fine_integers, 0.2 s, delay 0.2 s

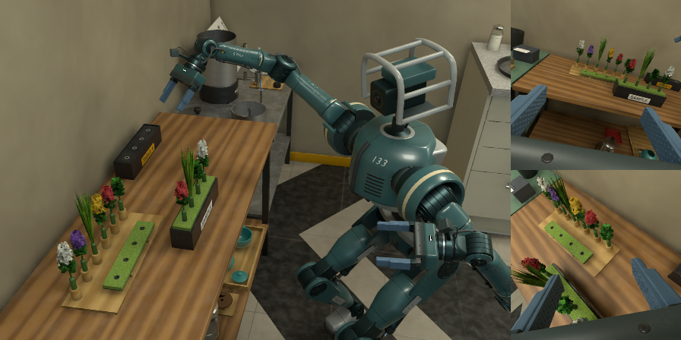R 609 -388 374, 67 29 -69, 38 -92 -1, 80. L 297 340 285, 82 -56 -11, -56 -83 4, 110. Base. Camera 903 1046 1080, -31 -77 -56, -93 37 0
60920,-38771,37362,-26903,-5253,-11591,8000,29717,34005,28497,19928,-5714,17537,11000,0,0,0

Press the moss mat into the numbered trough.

60981,-38880,37257,-26895,-5243,-11597,8000,29783,33937,28500,19939,-5724,17523,11000,-499,-6962,1994
